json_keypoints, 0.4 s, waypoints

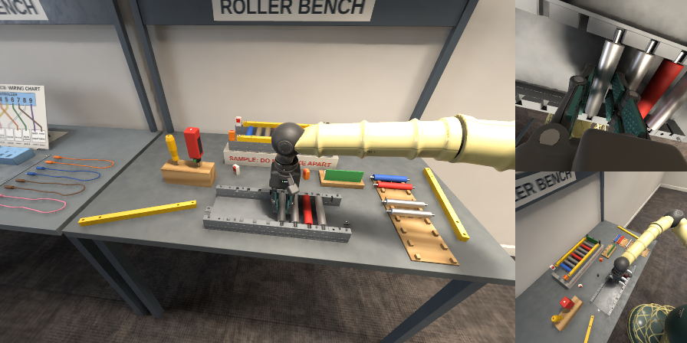R 604 62 56, -1 -1 -100, 14 -99 0, 28. Base. Camera 135 21 542, 77 20 -61, 25 -97 0
{"arm": {"points": [604.9, 62.7, 175.7, 600.7, 86.0, 55.6, 607.3, 38.2, 55.8]}, "base": [0.0, 0.0, 0.000]}

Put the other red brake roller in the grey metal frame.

{"arm": {"points": [633.1, 17.5, 218.0, 631.5, 41.1, 97.9, 633.1, -7.1, 98.1]}}
